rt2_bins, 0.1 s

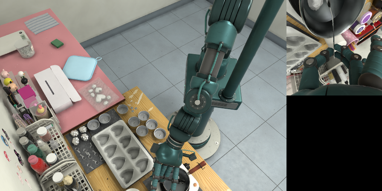R 248 664 121, 31 56 -77, -33 82 46, 0, tips 0 -10 144, 35 87 141, 12 6 146, -12 6 146, -35 86 142. Camera 253 925 960, 10 -59 -80, -99 -16 0

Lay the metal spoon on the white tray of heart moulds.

0 129 128 137 128 133 128 255 128 128 128 128 127 129 128 128 128 128 128 128 128 128 128
